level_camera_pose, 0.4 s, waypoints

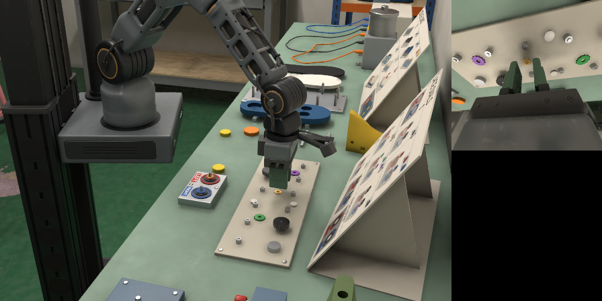R 113 575 974, 0 100 0, -29 0 -96, 24. Base. Camera 1469, 0 46 89, 100 1 0
R528644494500600500471500404024 B500500500

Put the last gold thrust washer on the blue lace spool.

R528650494500600500471500404024
